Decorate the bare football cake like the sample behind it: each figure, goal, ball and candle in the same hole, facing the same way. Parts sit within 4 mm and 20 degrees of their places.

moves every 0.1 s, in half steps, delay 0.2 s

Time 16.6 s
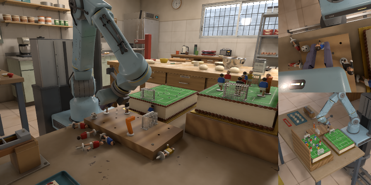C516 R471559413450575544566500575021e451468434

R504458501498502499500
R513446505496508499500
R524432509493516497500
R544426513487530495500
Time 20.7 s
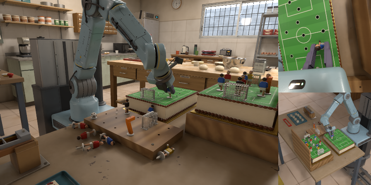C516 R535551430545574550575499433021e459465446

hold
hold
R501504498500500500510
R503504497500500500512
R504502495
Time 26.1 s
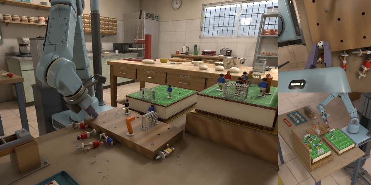C516 R463563398538582543575499434018e436465436

R503464503
R510452508
R518444514
R532436523
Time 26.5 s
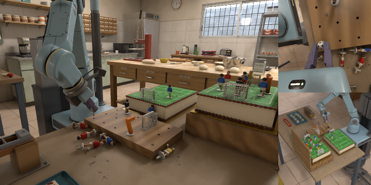C516 R463555398538582543575499434018e435462442

R546430535
R561432547
R573440556
R583454562
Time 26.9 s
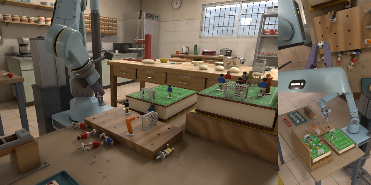C516 R470543403538582543575499434018e435459450

R587470564
R591482565
R593490570
R591502570500500500500
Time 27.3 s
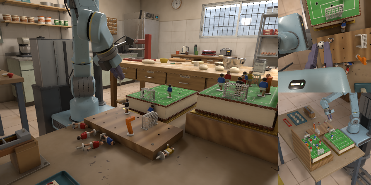C516 R490532418538582543575500434018e437456464

R594510568
R594520567
R589528564
R583540562
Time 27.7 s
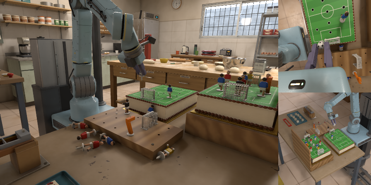C516 R510533433538582543575500434018e441456465

R572548553
R558550539
R539546526
R519534512
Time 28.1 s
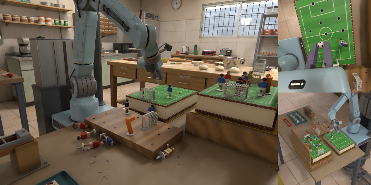C516 R527541446538582543575500434018e449458461

R509522505
hold
R500504500
hold
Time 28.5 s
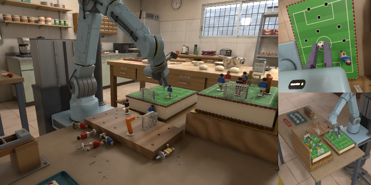C516 R531548449538582543575500434018e452459459

hold
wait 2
R501504498499500502500
R500508496497500503500
R500508496497500503500
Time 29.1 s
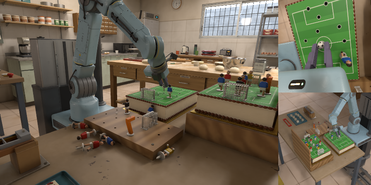C516 R531548449538582543575500434018e453460458

R498508499
R498510499
R500512500
R501512498
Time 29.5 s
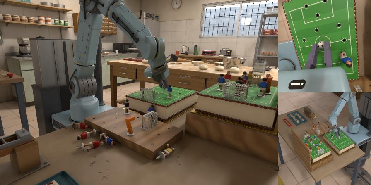C516 R531550448536583541575500434018e454460458

R500512500
R500510500
R500510500
R500510500
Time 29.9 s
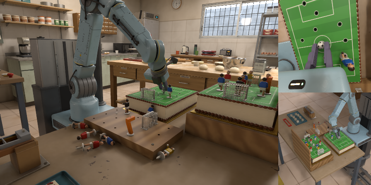C516 R531552448536583542575500434018e455460457

R500510500
R500510500
R500508500
hold
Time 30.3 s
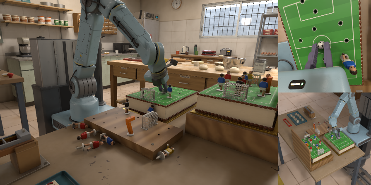C516 R531555448536583541575500434018e456461456

hold
hold
hold
hold
R501502498500500500510e497502492
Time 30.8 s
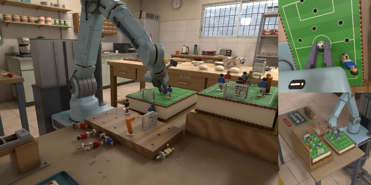C516 R531555448536583542575500434018e456461455

R503502499500500500511
R504502495
R506500496
R502492494
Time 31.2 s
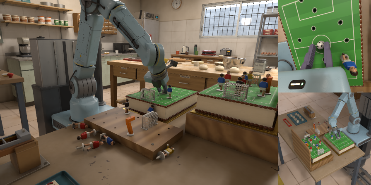C516 R532556447536583542575500434029e456462454

R500486496
R496474494
R491464490499502502500
R483458478497508503500
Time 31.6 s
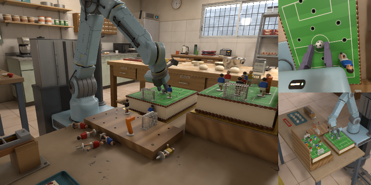C516 R531552446536583542575500434029e455461455

R476458463496518505500
R465466441495532509500
R454476424492544510503
R446484413490556509500
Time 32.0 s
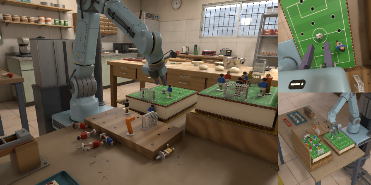C516 R527545440538585536568501427029e450459459

R442492407491562507504
R441496402492562503500
R440498400491562501503
R438498399491566496500
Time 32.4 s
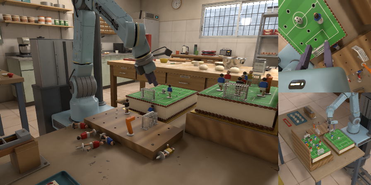C516 R515541421543589513532499405035e443457465

R439498402493564491503
R440502400493564484500
R441504398494562483500
R442506405495558479500
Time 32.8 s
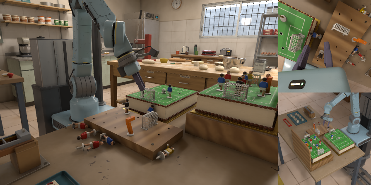C516 R500541396547586483477493403041e439456465

R445510408494554476500
R456516421495544479500
R471520437496532481500
R487518461498520489500
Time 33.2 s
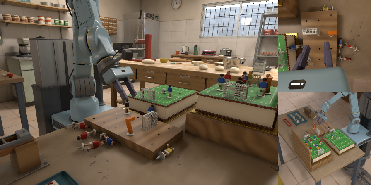C516 R488543376549578461441497420041e438457459

R497514480498510495500
hold
hold
R500500500
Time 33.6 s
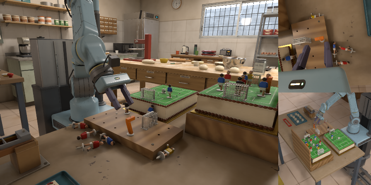C516 R486546371549574455433500426041e439458455

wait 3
R504508495500498500500
R508518490501496498500
R515530484503496499500
R518536481
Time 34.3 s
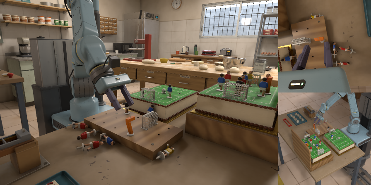C516 R487548370550574455434500425041e440459452

R520536482500498500500e506514457
R515528489
R509518493
R506510496500500500495
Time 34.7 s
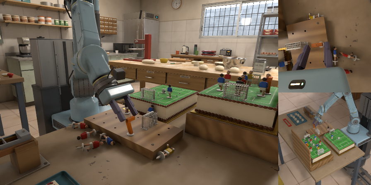C516 R490554367551575457435500424041e441461445

R506504502
R508502507500500500492
R506500507
R501500503500500500492
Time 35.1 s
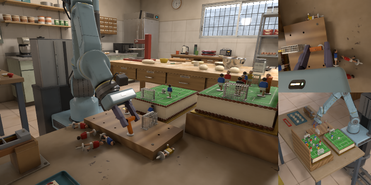C516 R492557366551574457435500424034e442463443

hold
hold
hold
R500500500500500500493
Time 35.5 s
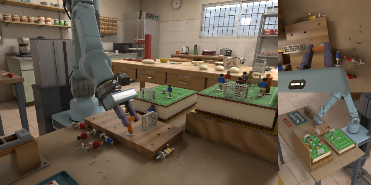C516 R493557367551574457435500424029e442462443

R500496500500500500504
R500490500
R500482500
R500474500
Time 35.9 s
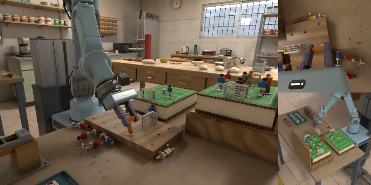C516 R493556367551574457435500424029e442462443

R502466501
R506460502497500501500
R517454506491502501500
R529450513487504501500
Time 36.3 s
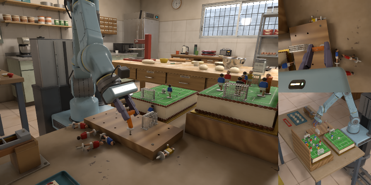C516 R493551367551574457435501424029e442461447

R531464514487504501500
R524480511489504500500
R520488510491502501500
R519488512491502501500
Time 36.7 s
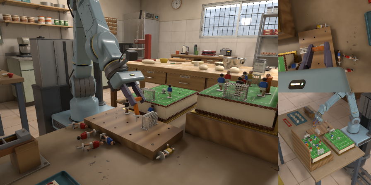C516 R498542369549571449433493426029e442459455

R520488510491502501500
R520488510491502501500
R520488510491504501500e490498503
R519488512491504501500e482498497
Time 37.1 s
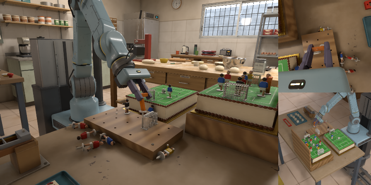C516 R503539371548567444432488428029e442458457

R521488517491502501500e481500495
R528488522489502500500e489498496
R533490526489504500500e498498499
R535490526489504500500
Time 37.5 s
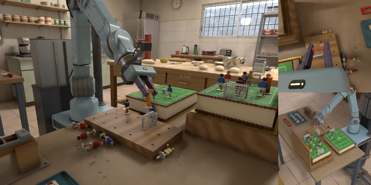C516 R507536374546564438430482430029e439458456

R533490526489502500500
R539490532489502500500
R556490556487504499500
R571492583489504500500
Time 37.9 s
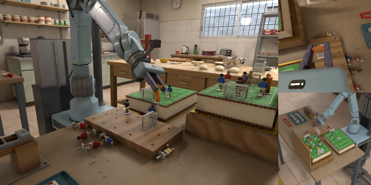C516 R515534380544558432429477434029e440458457

R569498598498502499500
R561502603509498499500
R552506608518496498500
R547508617527492497500
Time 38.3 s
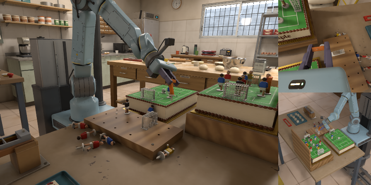C516 R529533398543555429427474436029e446458461

R536514617533490498500
R527518607535490498500
R519522584529492498500e499500502
R513524561522494498500
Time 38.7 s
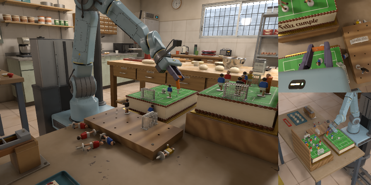C516 R538535423548568444431489428029e446457466

R506520534513496499500
R502514516506498500500
hold
hold
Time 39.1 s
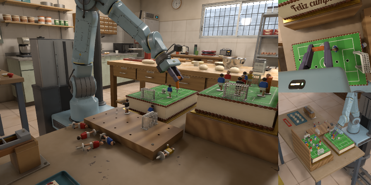C516 R541540434550574456434500425029e447457465

hold
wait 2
R500500500500498500500
R501504498
R501508498501498498500
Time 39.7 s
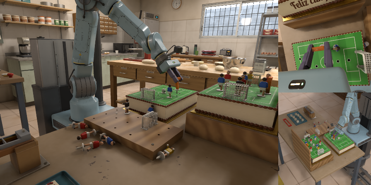C516 R541540435550574456434500425029e447457465

R500510500501498498500
R500510500
R501510498500498500500
R501512498
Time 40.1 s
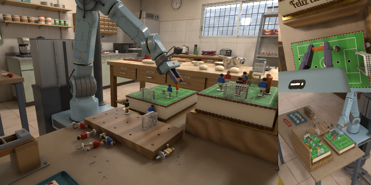C516 R541542434552574457435501424029e448458464

R500512500
R500512500
R499510502
R499510502
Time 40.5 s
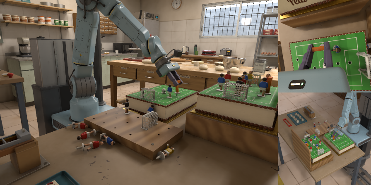C516 R541544434552574457436501423029e449458462

R500510500
R501510498
R500510500
R500508500
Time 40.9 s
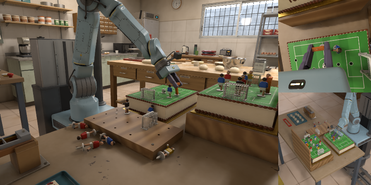C516 R541547434552574457436501423029e450458461

R500506500
hold
hold
R501504498500500500510
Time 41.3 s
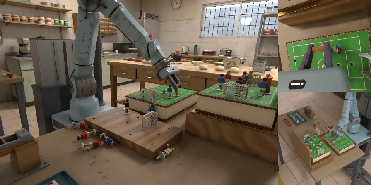C516 R541548434552574457436501423029e451459461

hold
R498500495
R495496496
R494492498
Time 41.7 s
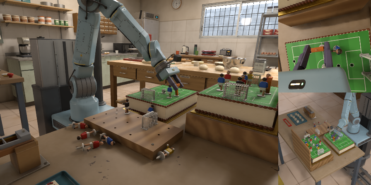C516 R541548434552574457436501423039e451459461

R495486502
R492476505
R490466505500502500500
R491462496504510501500
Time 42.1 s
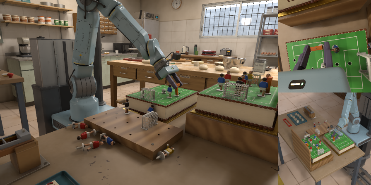C516 R539545434552574457436501423039e448458464

R495468481507518505500
R499484459512532509500
R502500439515546510500
R503510426515556512500
